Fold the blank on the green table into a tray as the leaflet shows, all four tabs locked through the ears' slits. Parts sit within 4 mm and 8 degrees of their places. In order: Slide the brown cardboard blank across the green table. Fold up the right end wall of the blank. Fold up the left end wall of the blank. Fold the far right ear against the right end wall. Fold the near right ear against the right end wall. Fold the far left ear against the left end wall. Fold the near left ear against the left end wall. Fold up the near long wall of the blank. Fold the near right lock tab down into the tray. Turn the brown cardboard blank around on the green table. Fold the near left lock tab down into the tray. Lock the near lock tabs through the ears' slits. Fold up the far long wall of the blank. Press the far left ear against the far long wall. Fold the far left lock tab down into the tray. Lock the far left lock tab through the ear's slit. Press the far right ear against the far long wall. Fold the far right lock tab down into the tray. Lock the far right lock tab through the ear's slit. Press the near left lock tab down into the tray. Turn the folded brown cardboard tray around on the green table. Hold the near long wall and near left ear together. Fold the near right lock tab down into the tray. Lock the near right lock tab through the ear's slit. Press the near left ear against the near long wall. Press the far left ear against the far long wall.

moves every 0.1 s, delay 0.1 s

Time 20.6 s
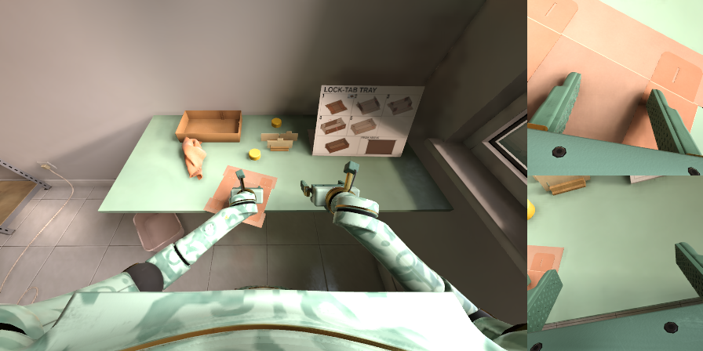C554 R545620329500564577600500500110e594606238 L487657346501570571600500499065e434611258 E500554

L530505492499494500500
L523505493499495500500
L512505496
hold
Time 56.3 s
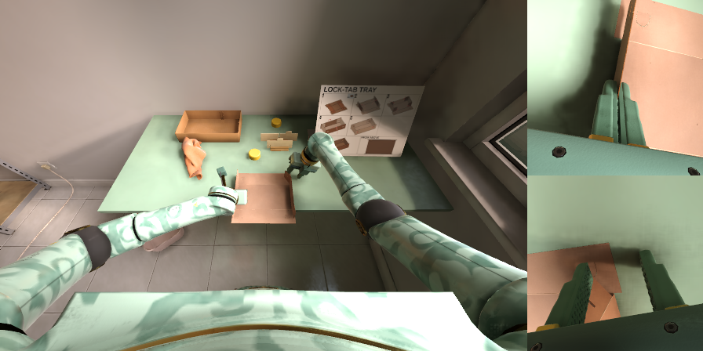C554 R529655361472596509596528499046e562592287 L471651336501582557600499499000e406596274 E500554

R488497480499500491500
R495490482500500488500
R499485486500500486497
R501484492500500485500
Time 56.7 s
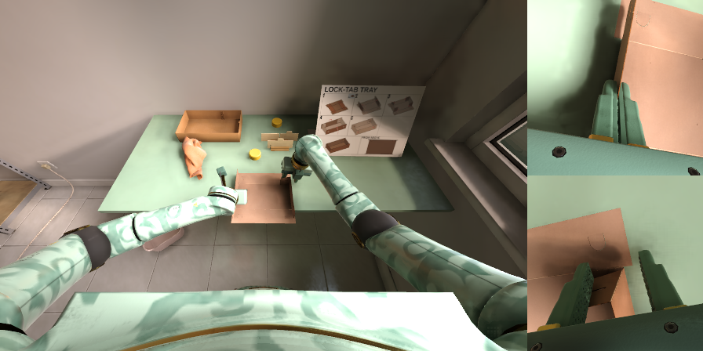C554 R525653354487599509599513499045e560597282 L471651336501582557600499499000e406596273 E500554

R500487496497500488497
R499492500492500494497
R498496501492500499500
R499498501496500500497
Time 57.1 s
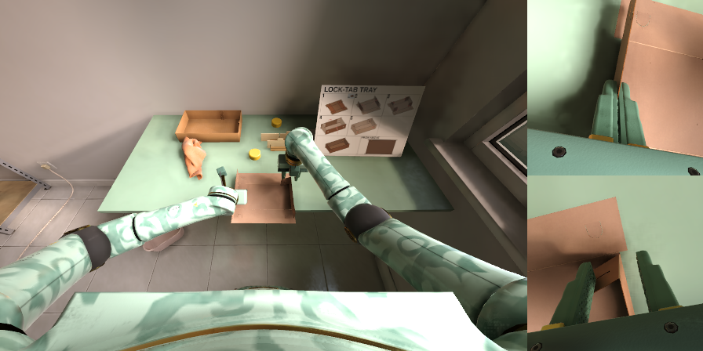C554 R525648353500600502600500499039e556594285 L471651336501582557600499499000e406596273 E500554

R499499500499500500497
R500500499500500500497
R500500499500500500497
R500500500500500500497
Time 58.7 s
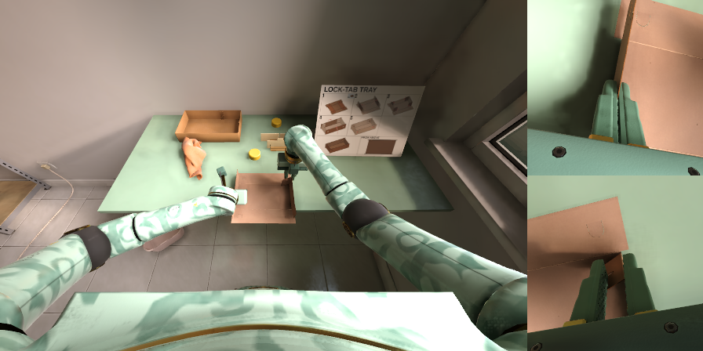C554 R525648353500600500600500499015e554592287 L471651336501582557600499499000e406596273 E500554

R500500499500500500497
R500500500500500500497
R500499500500500500497
hold
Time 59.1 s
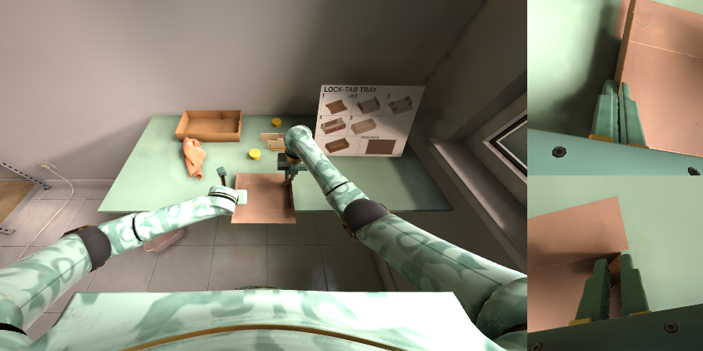C554 R525648353500600500600500499008e554592287 L471651336501582557600499499000e406596273 E500554

R500500499500500500497
hold
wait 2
R499503499
R499507499
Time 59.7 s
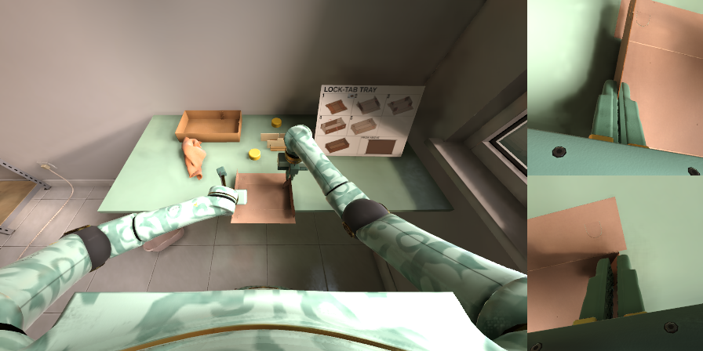C554 R525648353501600500600499499006e554592287 L471651336501582557600500499000e406596273 E500554

R499512499
R499517499
R499519498500500501506
R499520497
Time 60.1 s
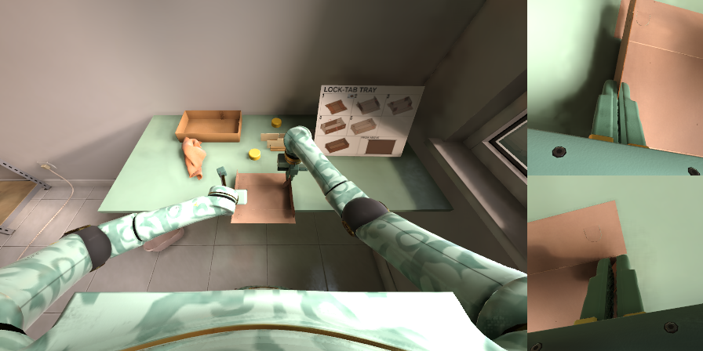C554 R525650354501600500600499499006e554592288 L471651336501582557600500499000e406596274 E500554

R498515497
R498508498500500501506
hold
hold
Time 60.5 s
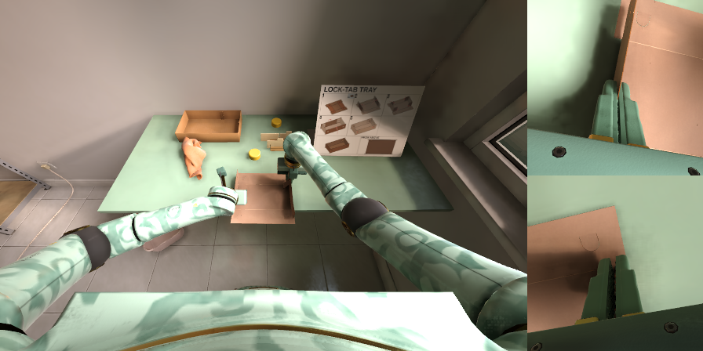C554 R526655354501600500600499499004e554592288 L471651336501582558600500499000e406596273 E500554

hold
hold
R497502498500500501525
hold
hold
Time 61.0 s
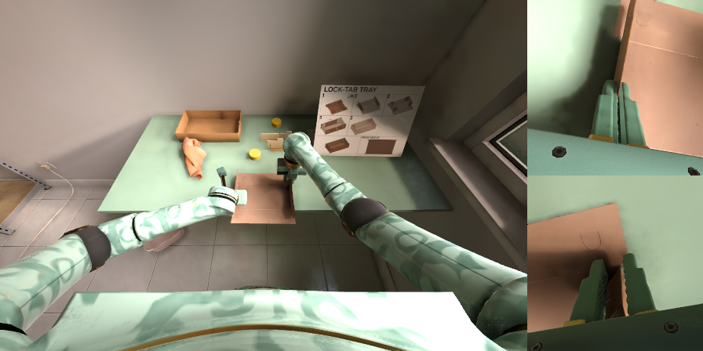C554 R525656353501600499600499499029e554592288 L471651336501582558600500499000e406596273 E500554

hold
R499496500500500500517
R497490500
R496477500500500500503
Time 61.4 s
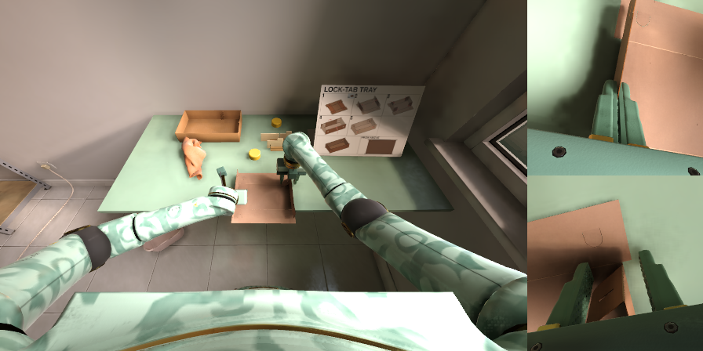C554 R525655353500600500600500499045e554592287 L471651336501582558600499499000e406596273 E500554

R497463499
R502461491501500502500e501510489
R509472476501500506500
R516486464502500509500
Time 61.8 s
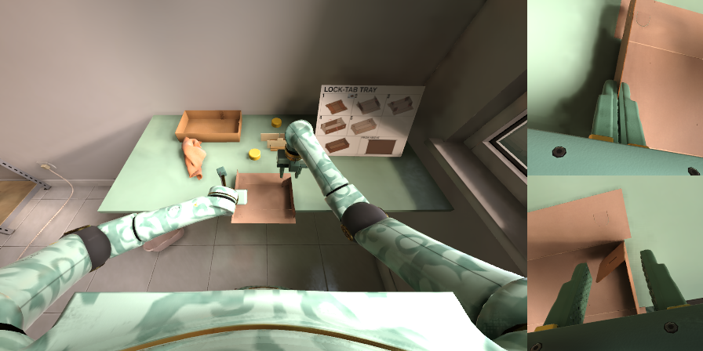C554 R524641351498600501600502499048e554594285 L471651336501582558600499499000e406596273 E500554

R520497458502501510500
R520502455502501510497
R519503454502500510500e521523450
R519505454502500510500e520519448
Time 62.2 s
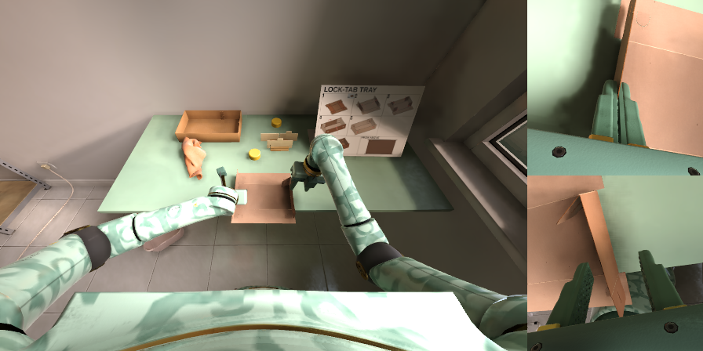C554 R532639333483598506599517499045e562606267 L471651336501582558600499499000e406596273 E500554

R518507456502500511500e521514448
R513517463502500509500e516509453
R504532477501500506500e506505464
R497539488500500504500e499503477
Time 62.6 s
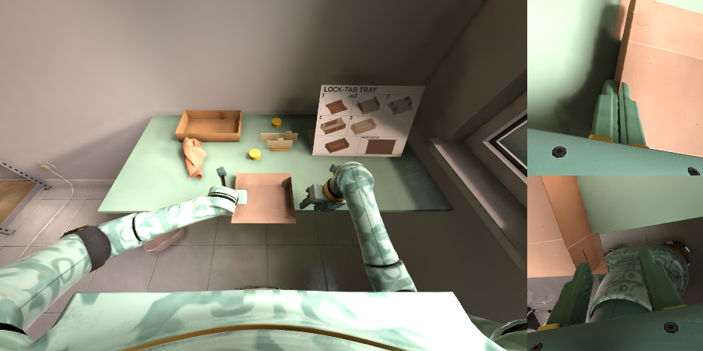C554 R538645317470595509595531500045e570613246 L471651336501582558600499499000e406596274 E500554

R496536494500500503500e497502486
R493525496
R487511498
R483502500
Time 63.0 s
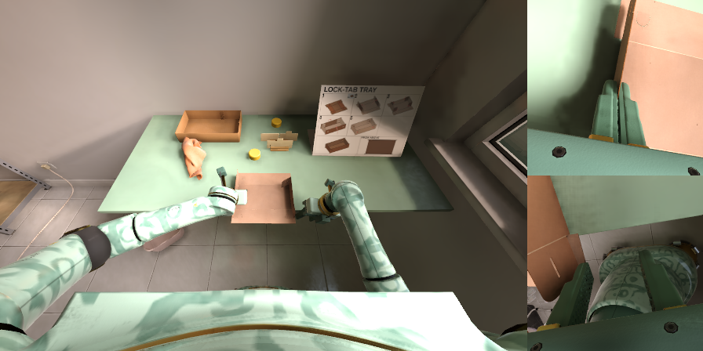C554 R535658314466594509594534500045e569614239 L471651336501582558600499499000e406596273 E500554

R483500502
R485500504500500499500
R486499507500500497500
R489496510500500494500
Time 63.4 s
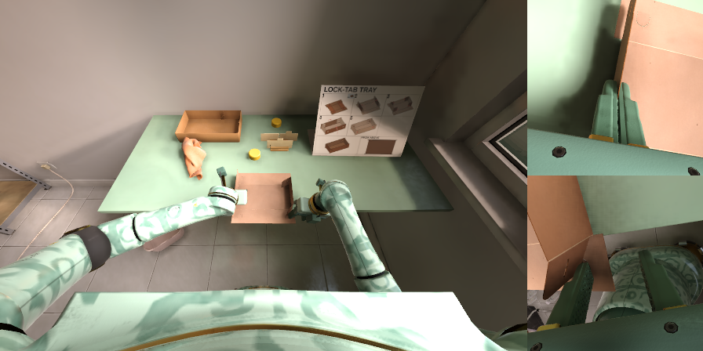C554 R528658316467594509594533500045e566614241 L471651336501582558600499499000e406596273 E500554

R491493513500500491500
R494490514500500488500e481497520
R497487514499500486500
R499485511499501485497
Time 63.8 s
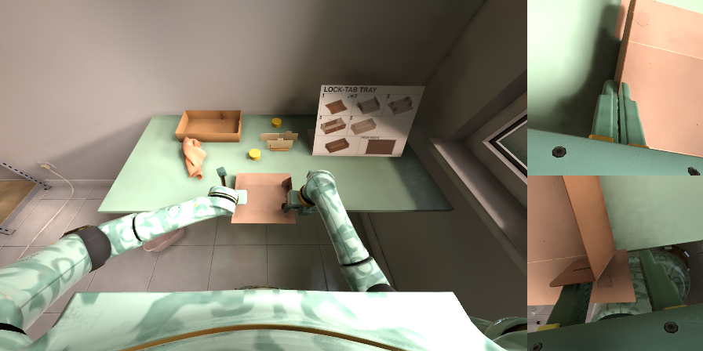C554 R525655321481598509598519500045e560613248 L471651336501582558600499499000e406596273 E500554

R501484507500500485500
R500487503498500488497
R499492502493500494497
R499496501492500498497
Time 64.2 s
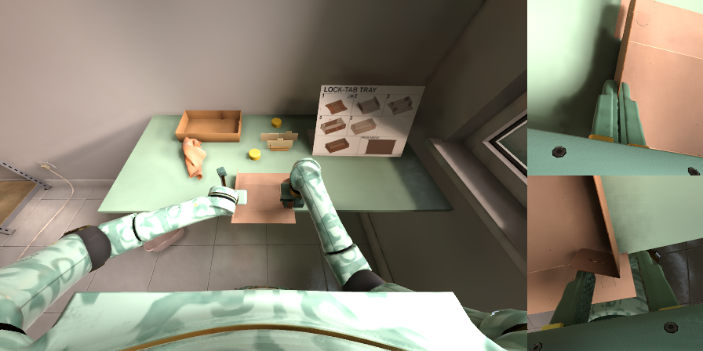C554 R525649324500600506600500499039e552611254 L471651336501582558600499499000e406596273 E500554

R499498500495500500497
R500500499498500500497
R500500500500500500497
R500499500501500500497
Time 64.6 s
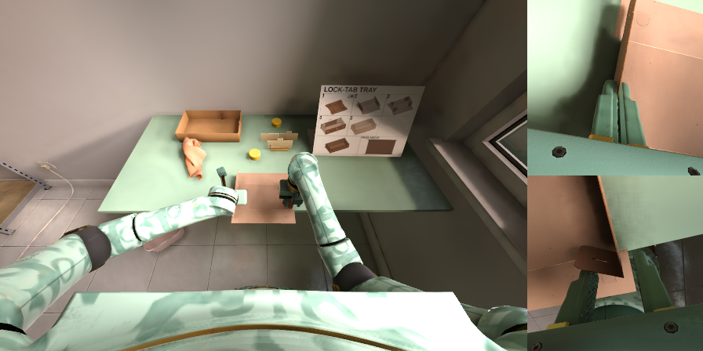C554 R525648324500600499600500499033e547610257 L471651336501582558600499499000e406596273 E500554

R500499500500500500497
R500500499500500500497
R500500500500500500497
R500500500500500500497
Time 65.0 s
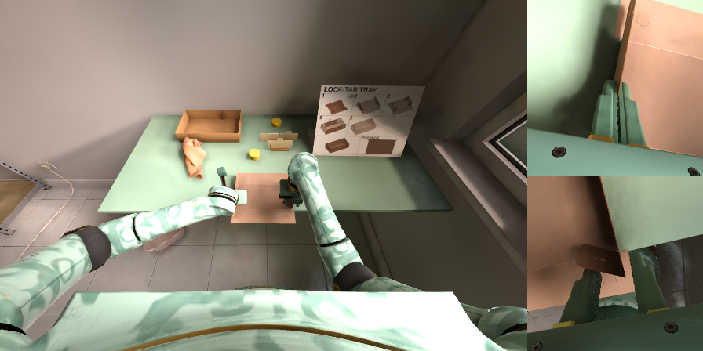C554 R525648324500600500600500499027e547610257 L471651336501582558600499499000e406596273 E500554

R500499500500500500497
R500499499500500500497
R500500499500500500497
R500500500500500500497
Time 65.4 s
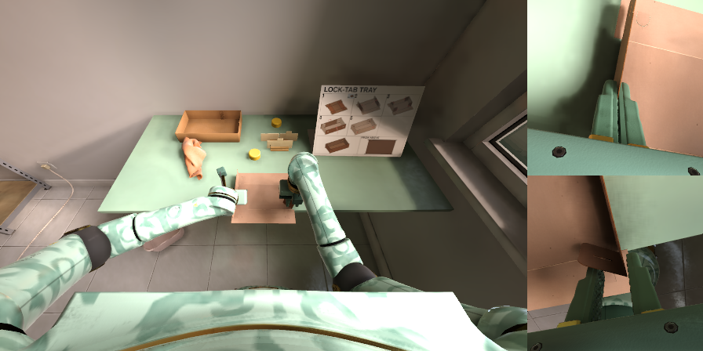C554 R525648324500600500600500499021e547610257 L471651336501582558600499499000e406596273 E500554

R500500500500500500497
R500499500500500500497
R500500500500500500497
R500500500500500500497
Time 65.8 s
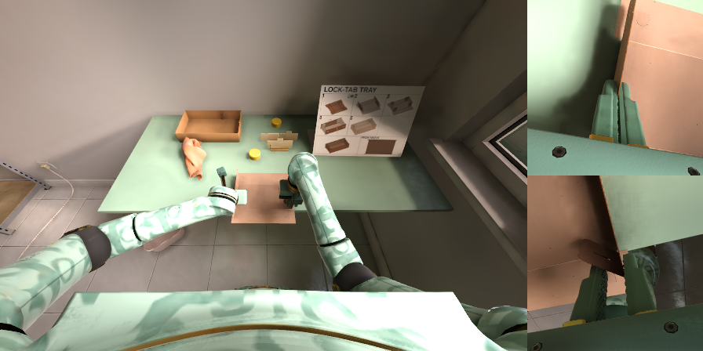C554 R525648324500600500600500499015e547610257 L471651336501582558600499499000e406596273 E500554

R500500500500500500497
R500499500500500500497
R501499500500500500497
R501500499500500500497
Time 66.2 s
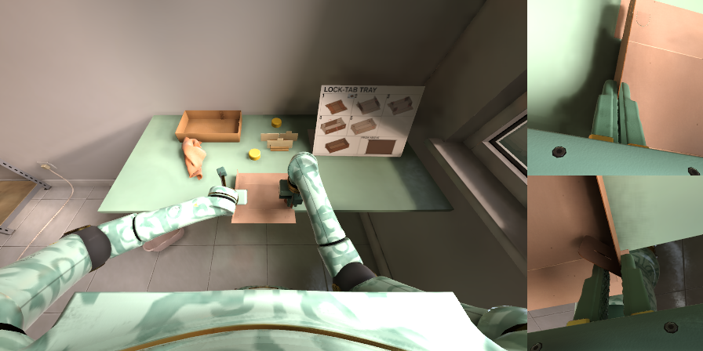C554 R525648324500600500600500500013e547610258 L471651336501582558600499499000e406596273 E500554

R501500499501500500497
R501502500501500500497
R501507500
R501512500
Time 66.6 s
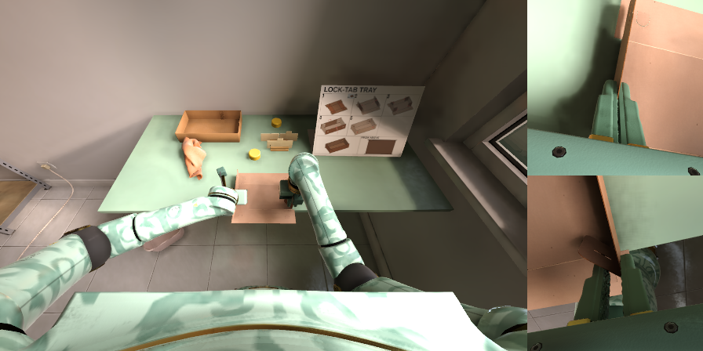C554 R525649325499600500600501500012e548610257 L471651336501582558600499499000e406596274 E500554

R501515500
R501516501499501499497
R500513501
R500511500500500500500
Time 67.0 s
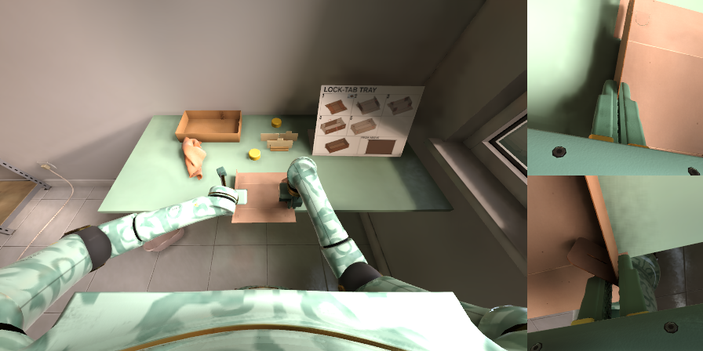C554 R525653325500600500600500499008e551610258 L471651336501582558600499500000e407596274 E500554

hold
R500504500500500500497
hold
hold
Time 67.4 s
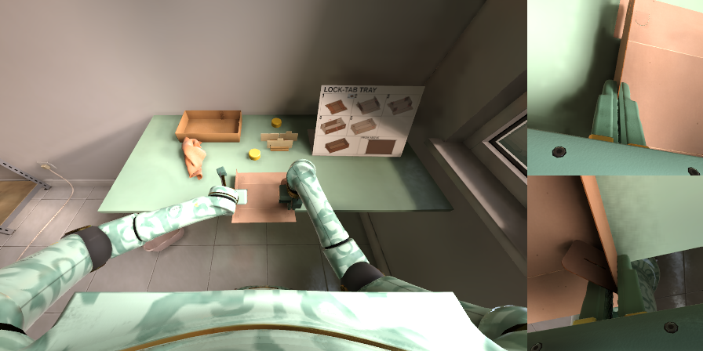C554 R525655324501600500600499500006e552610258 L471651336500582558600499500000e407596274 E500554

R499502501500501501522
hold
hold
hold
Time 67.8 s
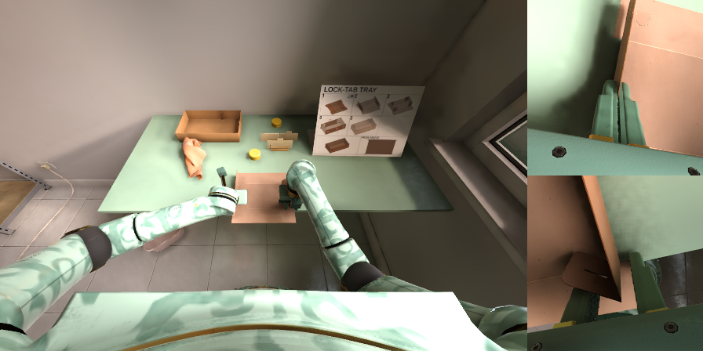C554 R525656324500600500600500499028e552610258 L471651336501582557600499499000e407596273 E500554

R499495499500500500517
R497489499
R495478499500500500503
R496466500
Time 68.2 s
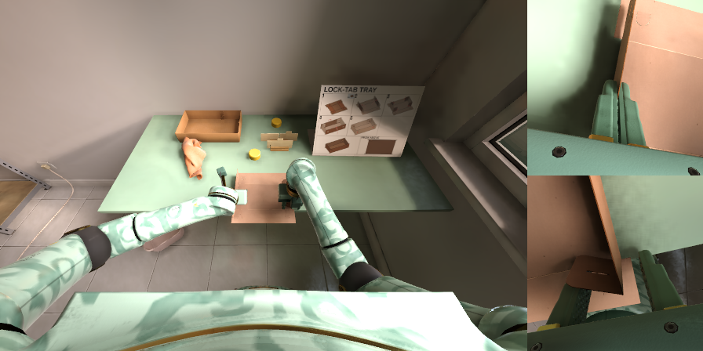C554 R524653324500600500600500499048e551610258 L471651336501582557600499499000e406596273 E500554

R500463506e482494509
R504470516
R506486525499500500494
R505506527
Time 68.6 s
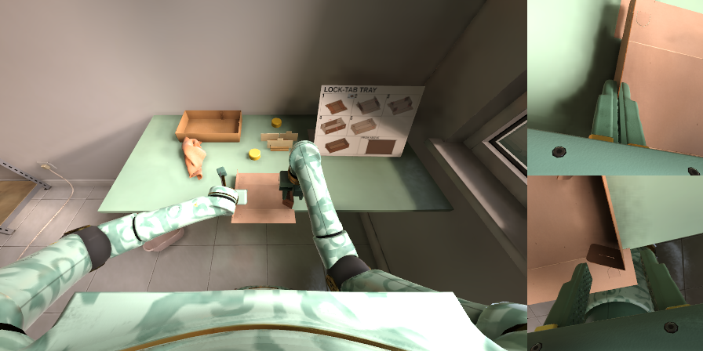C554 R525640329500600500600500499048e544608261 L471651336501582557600499499000e406596273 E500554

R505523521
R503535511501500500500
R502532495
R501517478
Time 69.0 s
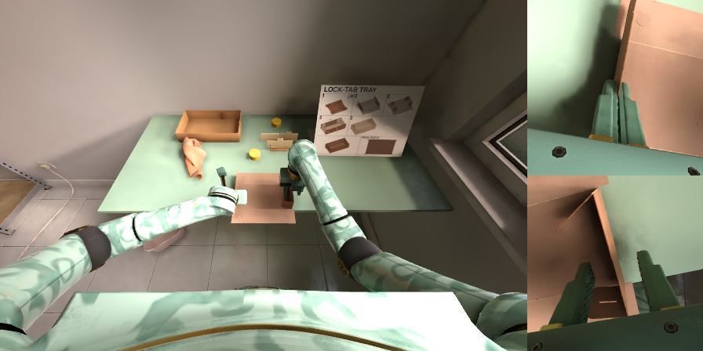C554 R526650336500600499600500499042e551605269 L471651336501582557600499499000e406596273 E500554

R500504470501500500500
R500500472
R500501481
R500501491
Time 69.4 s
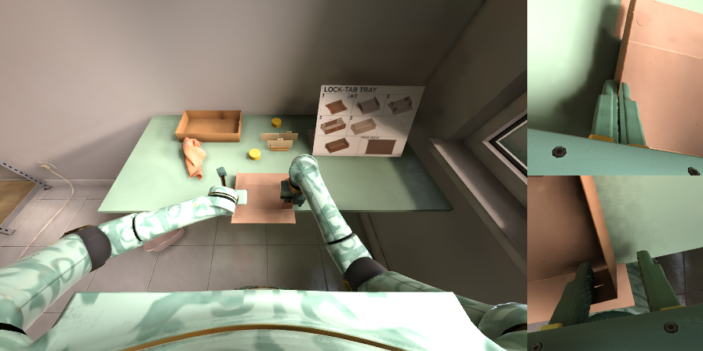C554 R526652325500600500600500499042e554610260 L471651336501582557600499499000e406596274 E500554

R500500509
R499500531
R500500547
R500499553
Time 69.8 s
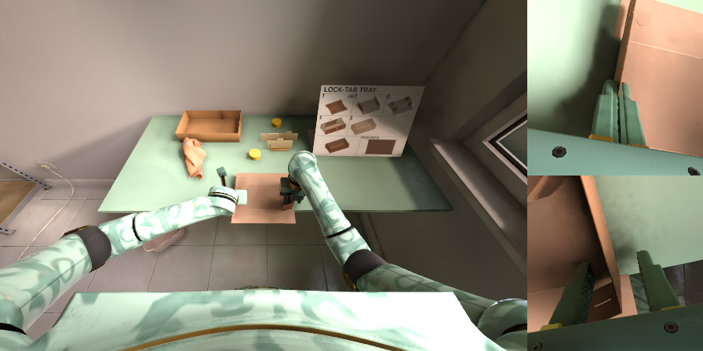C554 R526653332500600500600500499042e554608264 L471651336501582557600499499000e406596274 E500554

R500499549
R500498541
R500498528
R500499513
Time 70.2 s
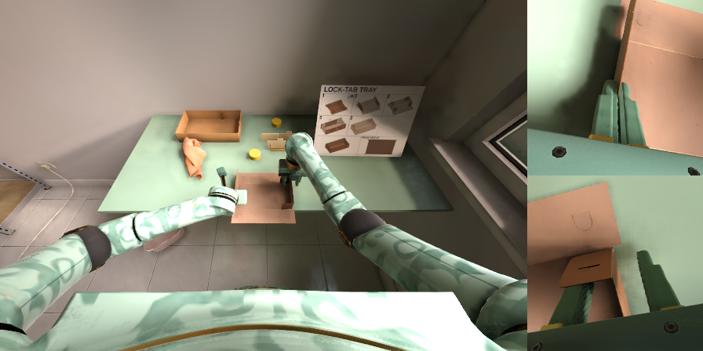C554 R526653351501600499600499499042e553596283 L471651336501582557600499499000e406596273 E500554

R500500497499500501500
R500500483494500500500
R500499478490500500478
R499498480488500500500
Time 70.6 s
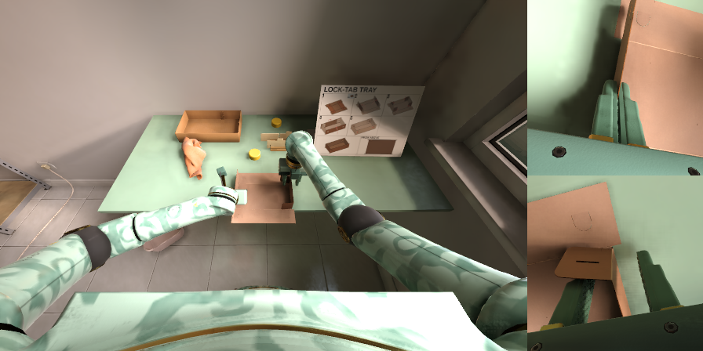C554 R526653349500600493600500499042e552594285 L471651336501582557600499499000e406596273 E500554

R499498486490500500500
hold
hold
hold
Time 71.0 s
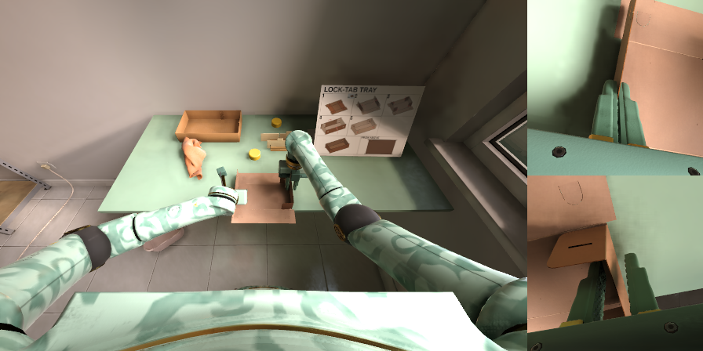C554 R526652344500599483600500499020e550594285 L471651336501582557600499499000e406596273 E500554

R500500499500500500488
hold
hold
hold
R500499500500500500493
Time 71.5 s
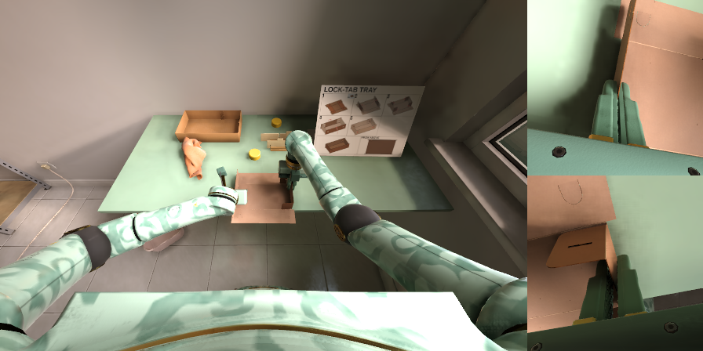C554 R526652344500598483600500499007e550594285 L471651336501582557600499499000e406596273 E500554

hold
hold
hold
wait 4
L500500499500500500520
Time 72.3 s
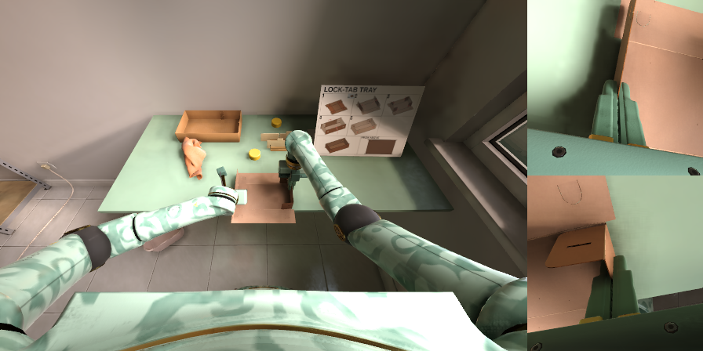C554 R526652344501598483600499500000e550594285 L471651336501582557600499499000e406596273 E500554

hold
hold
hold
L500487501499500500514
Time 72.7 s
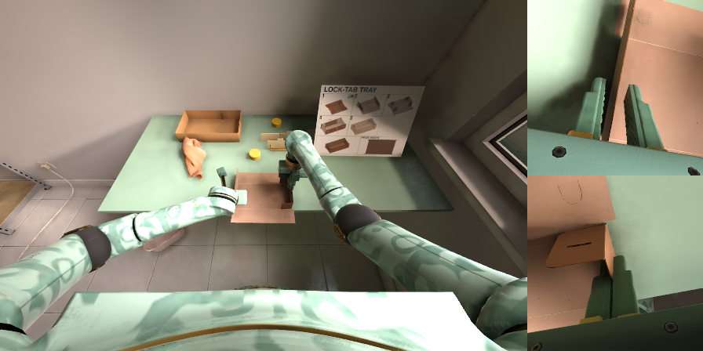C554 R526652344500598483600500499000e550594285 L471651336501582557600499499020e406596273 E500554

L499466502
L496462507495501497504
L491476516489502494500
L487492524485503492500
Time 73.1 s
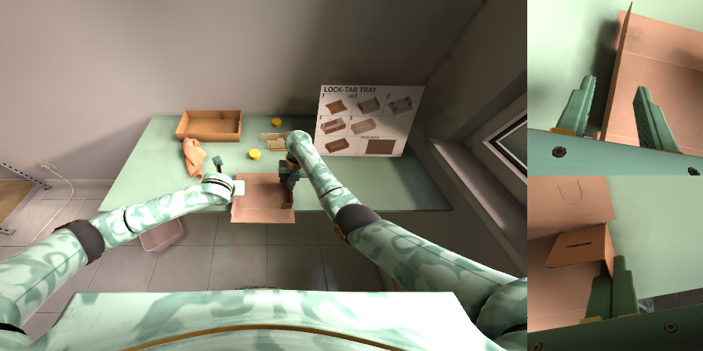C554 R526652344500599483600500499000e550594285 L470640338504585553600497498038e404593276 E500554

L485499527484502490500
L485500526484502490504
L486500525485502490500
L486500525485503490500
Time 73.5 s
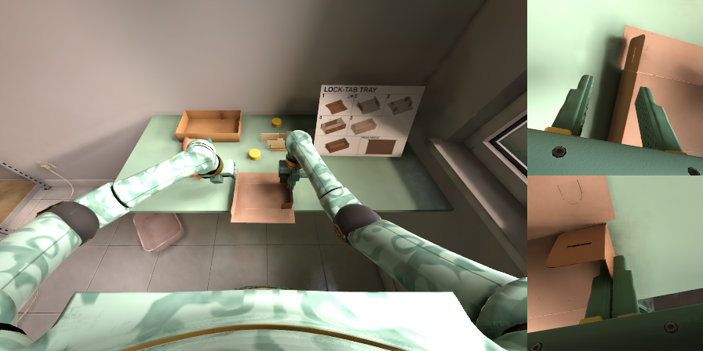C554 R526652344500599483600500499000e550594285 L464640349517594531599483497042e402585282 E500554

L486500526485503490500
L490510523487502491503
L497528518491501492500
L502539512496501495500
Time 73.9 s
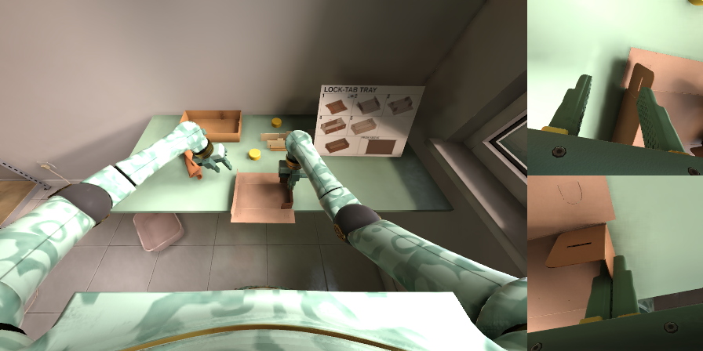C554 R526652344500598483600500499000e550594285 L459644359530595511595469499045e407580290 E500554

L504538507499500497500
L507528503
L513514500
L517505498
